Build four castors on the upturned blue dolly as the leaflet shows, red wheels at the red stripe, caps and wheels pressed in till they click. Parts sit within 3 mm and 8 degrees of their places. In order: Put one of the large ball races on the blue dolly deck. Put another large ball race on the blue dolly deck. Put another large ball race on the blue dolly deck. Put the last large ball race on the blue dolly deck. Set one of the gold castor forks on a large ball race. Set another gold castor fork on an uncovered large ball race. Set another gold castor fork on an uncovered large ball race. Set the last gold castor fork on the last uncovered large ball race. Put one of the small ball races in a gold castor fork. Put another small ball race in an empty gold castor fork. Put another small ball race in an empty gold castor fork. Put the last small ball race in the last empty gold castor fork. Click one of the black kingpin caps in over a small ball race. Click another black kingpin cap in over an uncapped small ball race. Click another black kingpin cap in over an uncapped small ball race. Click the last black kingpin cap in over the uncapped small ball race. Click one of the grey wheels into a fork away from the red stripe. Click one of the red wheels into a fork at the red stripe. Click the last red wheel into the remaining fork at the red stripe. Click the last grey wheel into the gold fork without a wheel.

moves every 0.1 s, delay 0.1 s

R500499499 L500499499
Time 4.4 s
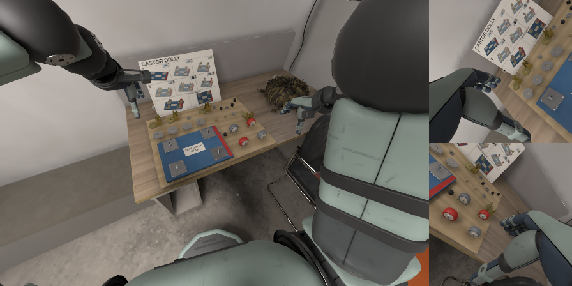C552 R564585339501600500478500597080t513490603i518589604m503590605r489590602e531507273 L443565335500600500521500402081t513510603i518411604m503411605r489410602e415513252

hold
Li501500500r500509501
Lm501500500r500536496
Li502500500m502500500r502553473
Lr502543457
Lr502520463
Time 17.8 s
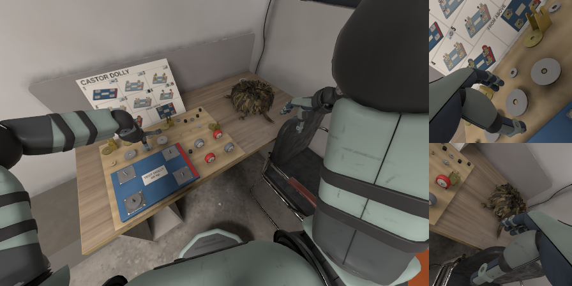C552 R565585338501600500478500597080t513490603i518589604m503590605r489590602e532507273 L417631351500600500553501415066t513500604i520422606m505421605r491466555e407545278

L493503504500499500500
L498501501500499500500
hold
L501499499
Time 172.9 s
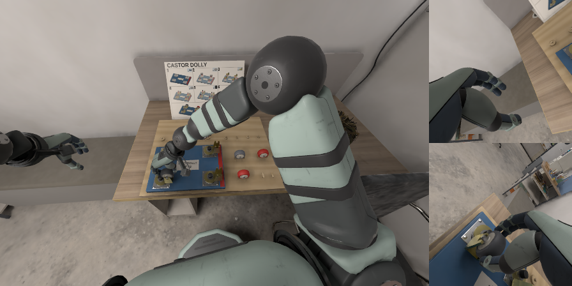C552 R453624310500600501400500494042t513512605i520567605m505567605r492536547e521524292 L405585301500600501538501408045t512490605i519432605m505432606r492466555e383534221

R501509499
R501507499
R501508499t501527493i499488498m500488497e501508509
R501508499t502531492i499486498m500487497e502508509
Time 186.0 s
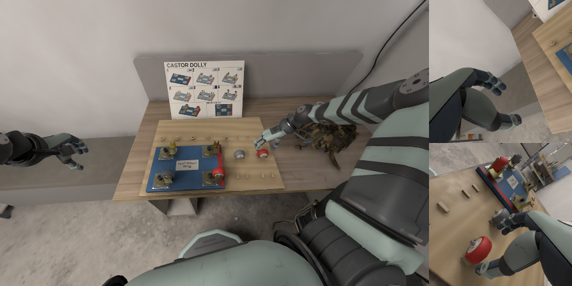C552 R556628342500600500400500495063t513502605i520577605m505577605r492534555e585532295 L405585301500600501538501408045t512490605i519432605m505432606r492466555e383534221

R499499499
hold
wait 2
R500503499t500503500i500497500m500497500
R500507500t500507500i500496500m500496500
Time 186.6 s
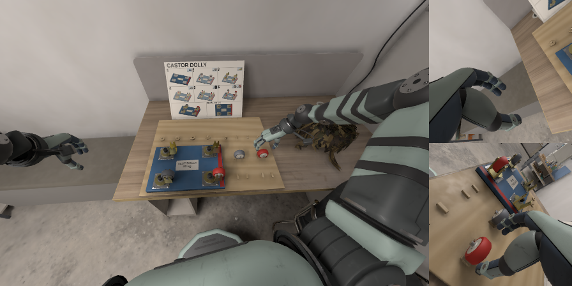C552 R556628342500600500400500495063t513502605i520577605m505577605r492534555e584531295 L405585301500600501538501408045t512490605i519432605m505432606r492466555e383534221

R500513500500501499500t500501500i500499500m500499500
R500517499t500503500i500498500m500498500
R500518498t500512499i500493500m500493499r500500498
R500515499t500503500i500497500m500497500r499500500
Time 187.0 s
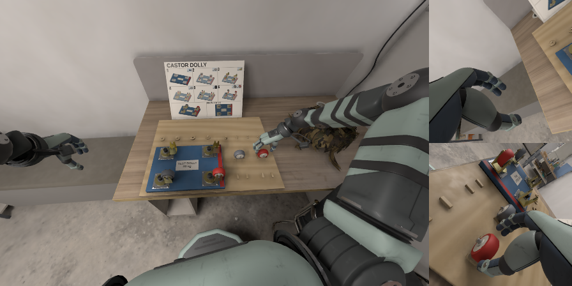C552 R556635342501600500400501496051t513509605i520572605m505572605r492534555e584535298 L405585301500600501538501408045t512490605i519432605m505432606r492466555e383534221

R500508499t500503500i500496500m500496500r500500501
Rt500499500i500494500m500494501r500500501
Ri500491500m500491500
Rt500505500i500498500m500499500
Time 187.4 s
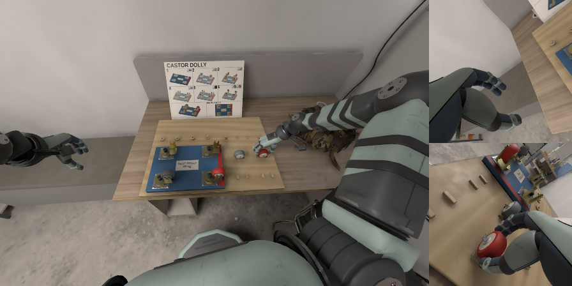C552 R556637342501600500400501496046t513509604i520568605m505568605r492534555e584537299 L405585301500600501538501408045t512490605i519432605m505432606r492466555e383534221

Rt501519498i500496500m500496499r500500498
Rt502530494i499491498m500491497
R500500499t502530493i499487498m500488497r500500497
R499498499t502530492i499484497m500485496
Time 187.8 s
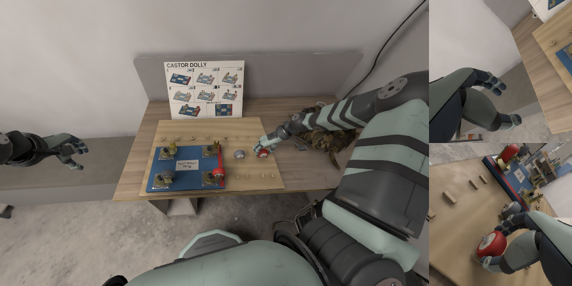C552 R556637342501600500400501496043t513512605i520568605m505568605r492534553e584537299 L405585301500600501538501408045t512490605i519432605m505432606r492466555e383534221

R499490499r500500498
R497481499t503529492r500500498
R484475500r500500498
R470474501t503526494i498486498m500486497r500500498e491486494
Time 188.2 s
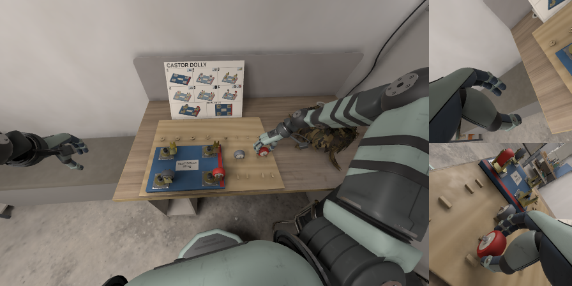C552 R554632342501600500400501496042t512513605i521568605m505568605r492534551e584534297 L405585301500600501538501408045t512490605i519432605m505432606r492466555e383534221

R458477502t503529492i498484497m500485496r500500498e486488498
R452481503500501500500r500501498
R450485503t503526494i498486498m500487497r500501498
R450487503t502521496i498489499m500489498
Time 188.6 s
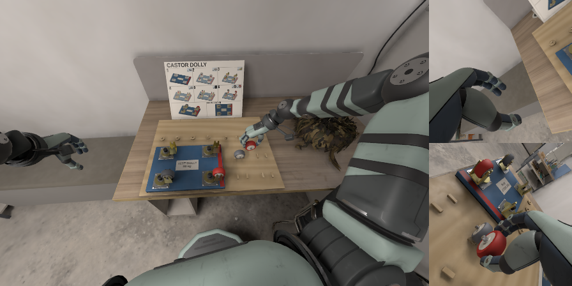C552 R533622344501600500400501497042t513512605i521567605m505567605r492535548e575527297 L405585301500600501538501408045t512490605i519432605m505432606r492466555e383534221

R450487503500501501500r500501499
R450486503m500489497
R453487502r500501499
R459489501500501500500
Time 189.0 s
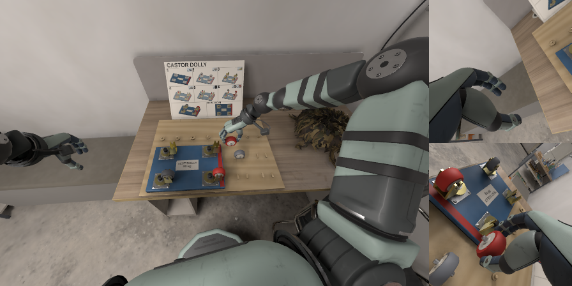C552 R514617345500600500400500498043t513512605i520568606m505567605r492536547e567526299 L405585301500600501538501408045t512490605i519432605m505432606r492466555e383534221

R469492502t502523495i499488498
R479495501t502526494i499487498m500488497
R490497500t503529492i499485497m500487496
Rt503530492i498485497m500486496
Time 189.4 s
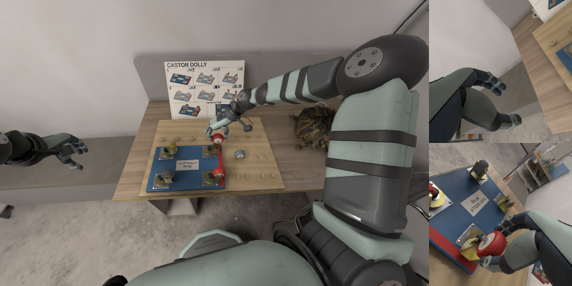C552 R502615346500600500400500499042t513512605i520567605m505567605r492536547e559526301 L405585301500600501538501408045t512490605i519432605m505432606r492466555e383534221

hold
hold
Rt502522495i499489498m501490497
Rt502521496m501490498
R501499499i499489499
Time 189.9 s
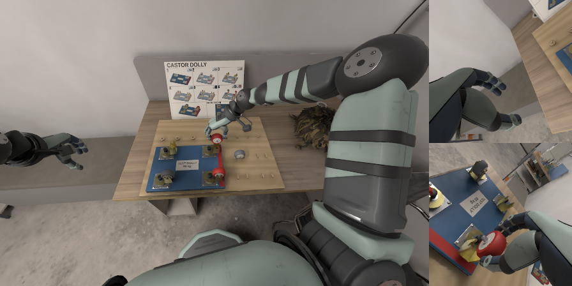C552 R501614346500600500400500499042t513512605i520567605m505567605r492536547e559526301 L405585301500600501538501408045t512490605i519432605m505432606r492466555e383534221

R502499499
hold
hold
Rt502525494i498487498m500488497
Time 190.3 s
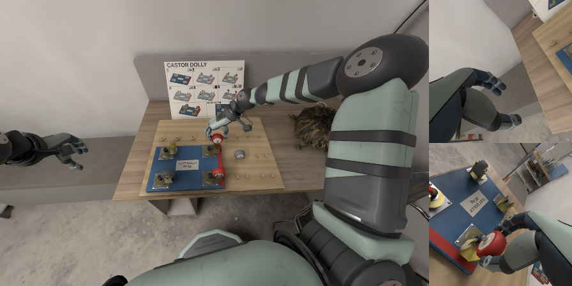C552 R502614346500600500400500499043t513512605i520567605m505567605r492536547e559526301 L405585301500600501538501408045t512490605i519432605m505432606r492466555e383534221

Rt502527493i498486497m500487496
R500500499t503532491i498483497m500485496
R500502499501501500500
R500506499501502500500m500485496
R501510500t502529492i499485497m500486496
R501513500t501523495i499488499m500489498
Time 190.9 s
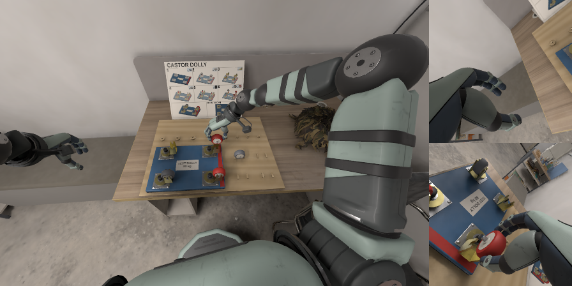C552 R501616346500600501400500500042t513512605i520567605m505567605r492536547e559526301 L405585301500600501538501408045t512490605i519432605m505432606r492466555e383534221

R501515500
R501515499t502523495i498488498
R501514498m500488497
R501512499
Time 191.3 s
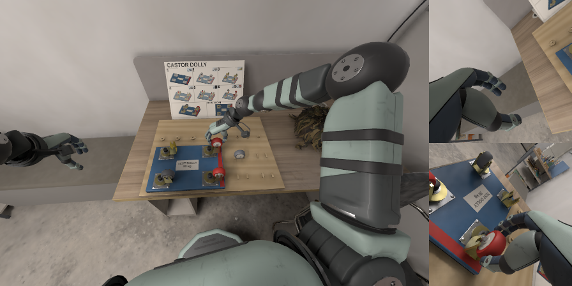C552 R502623346500600501400500501042t513512605i520567606m505568605r492536547e557530304 L405585301500600501538501408045t512490605i519432605m505432606r492466555e383534221

R501510499
R501508499
R501507499t502525494i499487498
R501508499t502529493i498486498m500487497
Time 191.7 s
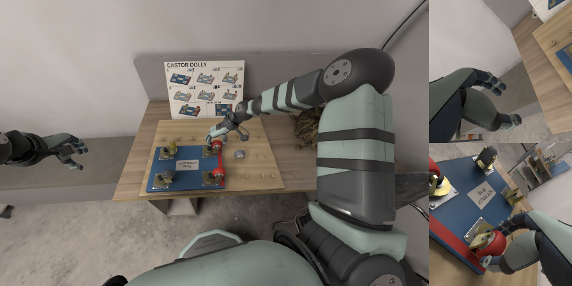C552 R501626346500600501400500500043t513511605i520567605m505567605r492536547e557532306 L405585301500600501538501408045t512490605i519432605m505432606r492466555e383534221

R501508499499500500500t503532491i498485497m500486496
R501504499499499500500t503534490i498484497
R501499500499498500500
R501496500499497500500t503533491
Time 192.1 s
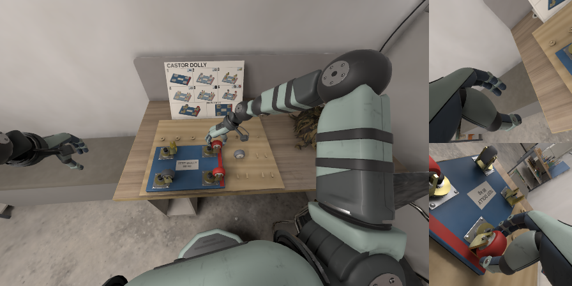C552 R501626347500600501400500500042t513511604i520567605m505566605r492536547e557532306 L405585301500600501538501408045t512490605i519432605m505432606r492466555e383534222

R501497499500498500500
R500497499t502530492i498486498m500487497
Rt501527493i499487498m500489497
Rt501525494i499488498
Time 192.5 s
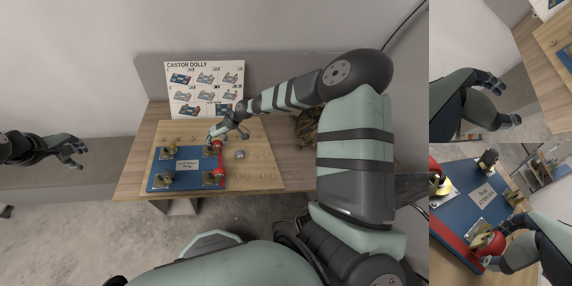C552 R502626346500600501400500497042t513512605i520567605m505567605r492536547e557531305 L405585301500600501538501408045t512490605i519432605m505432606r492466555e383534221

Rt502528493i498486498m500487497
Rt503531491i498484497m500486496
R501498499t501516497i499492499m500493498
Rt500499500i501500500m500499500
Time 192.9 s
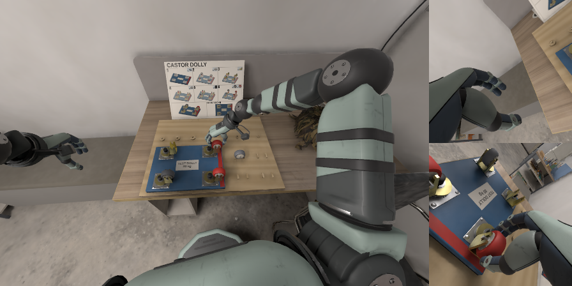C552 R502626346500600501400500497042t513512604i520567605m505567605r492536547e557531305 L405585301500600501538501408045t512490605i519432605m505432606r492466555e383534221

Ri500501500m500501500
hold
Rt500501500i500501500m500501500
Rt500499500i500501500m500501500
R501494499t500495500i500505500m500505500
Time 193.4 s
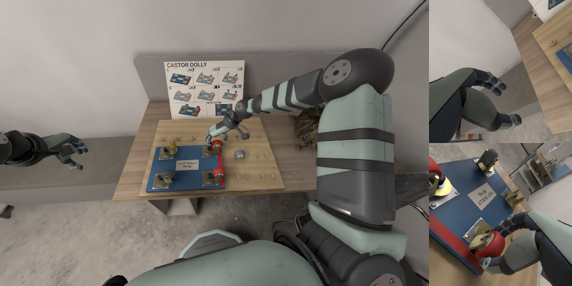C552 R502625346500600501400500497046t513510604i520569605m505569605r492536547e557531305 L405585301500600501538501408045t512490605i519432605m505432606r492466555e383534221

R501485499t500492500i500507500m500508500r500499504
R507477497t500495500i500505500m500506500r500497505
R519473494t500498500i500501500m500502500r500498506
R534481492500499500500t500501500m500499500r500499505
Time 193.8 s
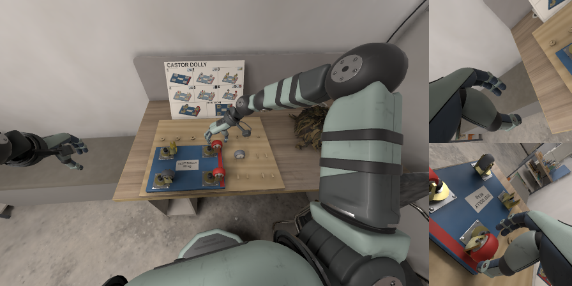C552 R503620346500600501400500497059t513503605i520575605m505575605r492535550e559528303 L405585301500600501538501408045t512490605i519432605m505432606r492466555e383534221

R546498490
R548513490500499500500t500498500i500503500m500502500r500500502
R542522491500499500500
R530525493e515511505
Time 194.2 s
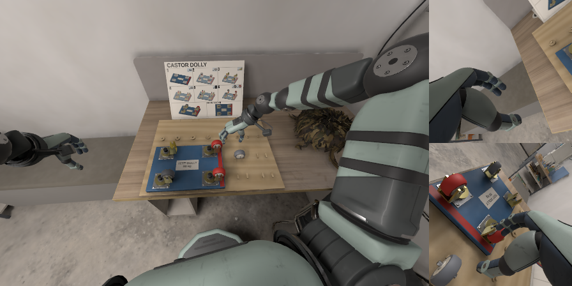C552 R522619342500600501400500496060t512503605i520576605m505576605r492534555e570525297 L405585301500600501538501408045t512490605i519432605m505432606r492466555e383534221

R516522495499499499500e509512508
R507515497e502509507
hold
hold
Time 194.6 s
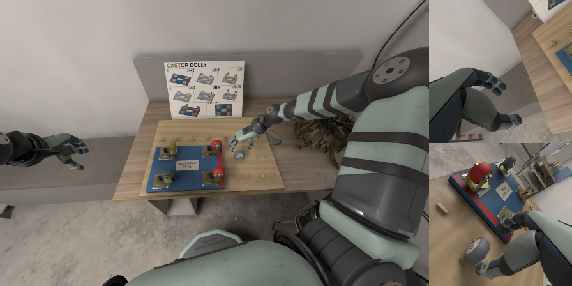C552 R528628340500600500400500495062t512502605i520577605m505577605r492534555e573529299 L405585301500600501538501408045t512490605i519432605m505432606r492466555e383534221

R500499499
hold
R500502500t500503500i500497500m500497500
R500505500501501501500t500507500i499497500
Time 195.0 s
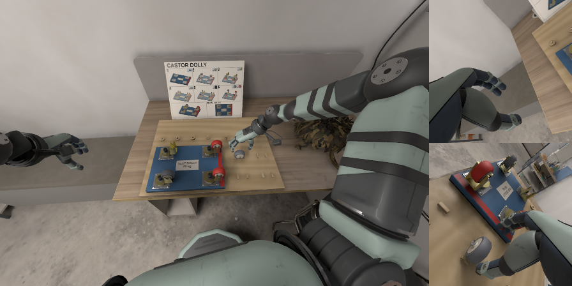C552 R528628340501600500400501495062t512502605i520577605m505577605r492534555e573529299 L405585301500600501538501408045t512490605i519432605m505432606r492466555e383534221

R500510499t500501500i500499500m500499500
R500516499t500503500i500498500m500498500
R500518499t501511499i500494500m500494499r500500499
R500517499t500503500i500497500m500497500r500500501
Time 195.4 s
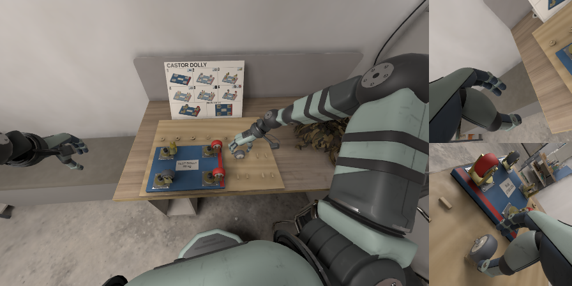C552 R528633340500600501400500496055t513506605i520574605m505574605r492534555e573532302 L405585301500600501538501408045t512490605i519432605m505432606r492466555e383534221

R500512499t500503500i500496500m500496500
Rt500499500i500494500m500494500r500500501
Rt500499500i500491500m500490500
Rm501495500
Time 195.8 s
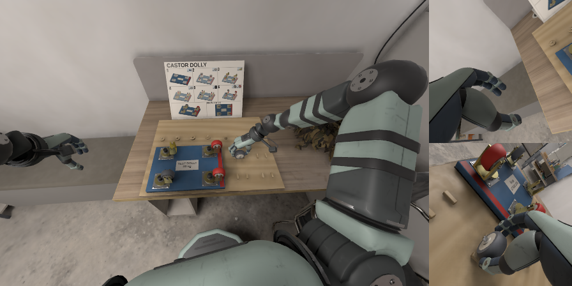C552 R528637340500600501400500496046t513509604i520568605m505568605r492534556e572535304 L405585301500600501538501408045t512490605i519432605m505432606r492466555e383534221

Rt500513499i499497499m500498499r500500499
R502500500t502526496i499494499m500494498r500500497
Rt503533493i499489498m500489497
Rt502529493i499487498
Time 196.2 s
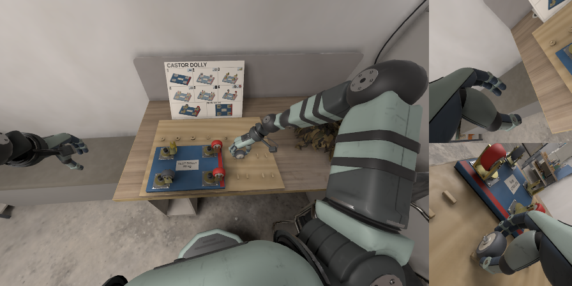C552 R528637340500600501400500496043t513511604i520567605m505567605r492534554e572535304 L405585301500600501538501408045t512490605i519432605m505432606r492466555e383534221

R500495499t502529492i498484497m500485496r500500498
R500486499r500500498
R499474499r500500498
R496463499
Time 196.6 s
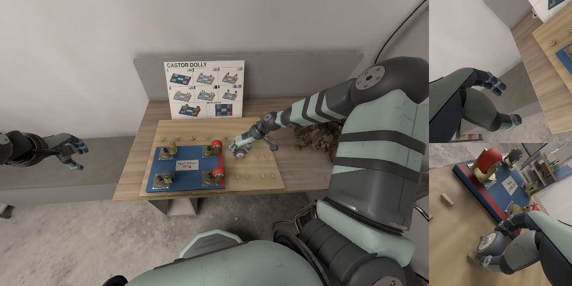C552 R528632340500600501400500496042t513512604i520567605m506567605r492534551e573531301 L405585301500600501538501408045t512490605i519432605m505432606r492466555e383534221

R488458499m499485496r500500498
R478459500
R467466500
R457477501r500501498
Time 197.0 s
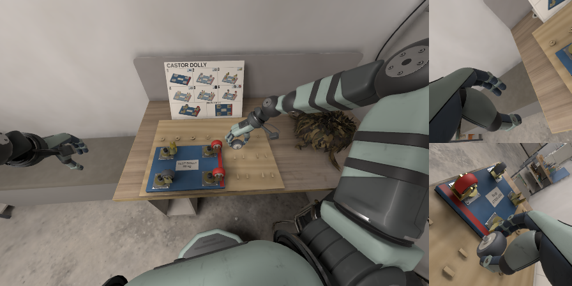C552 R521616341500600501400500496042t513512604i520567605m505567605r492534549e571524296 L405585301500600501538501408045t512490605i519432605m505432606r492466555e383534221

R452488501500501500500
R450497501
R449500501
R450502501500501500500r500501499
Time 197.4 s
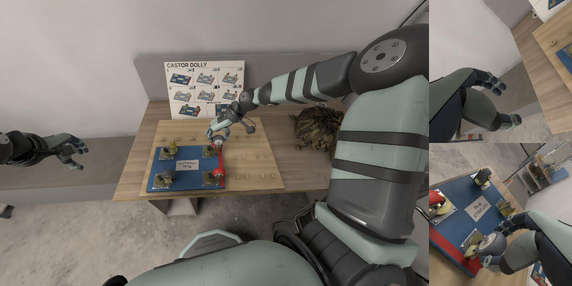C552 R497612342500600501400500497042t513512604i520567605m505567605r492535548e557523299 L405585301500600501538501408045t512490605i519432605m505432606r492466555e383534221

R450502501
R449502501
R450502501
R450502501
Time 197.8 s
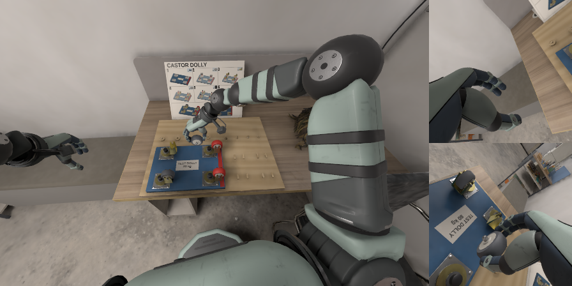C552 R475613343500600501400500498042t513512604i520567605m505567605r492536547e542528303 L405585301500600501538501408045t512490605i519432605m505432606r492466555e383534221

R452501501500501501500
R457501500
R465501500
R475500500
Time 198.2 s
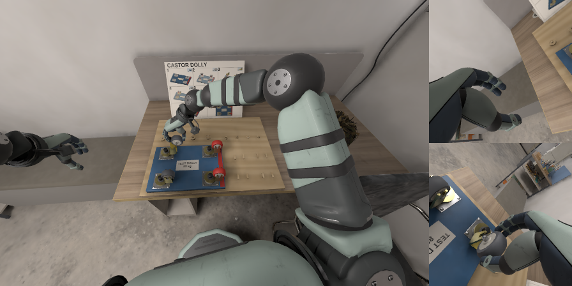C552 R456614343500600500400500498042t513512604i520567605m505567605r492536547e529534304 L405585301500600501538501408045t512490605i519432605m505432606r492466555e384534221

R486499500
R495499500
hold
hold
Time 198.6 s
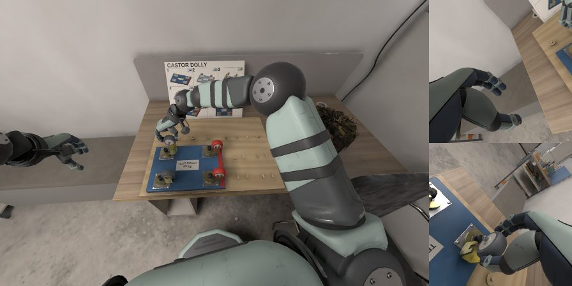C552 R452614344500600500400500498042t513512604i520567605m505567605r492536547e526536304 L405585301500600501538501408045t512490605i519432605m505432606r492466555e383534221

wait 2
R501501498501499500500t501530492i499484497m500484496r500501500
R502504498502497500500t501531491i499483497m500484495
R502508498
R501512499
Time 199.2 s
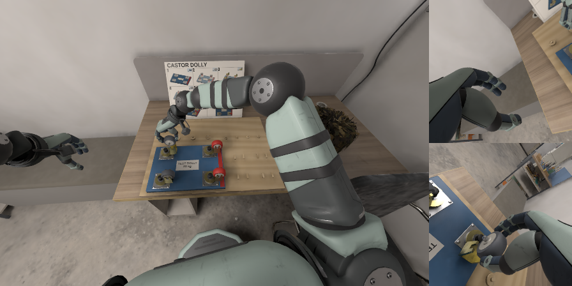C552 R452615343500600502400500496042t512512604i520567605m504567605r492536547e526536304 L405585301500600501538501408045t512490605i519432605m505432606r492466555e383534221

R501514499
R501515499
R501515499
R501513499
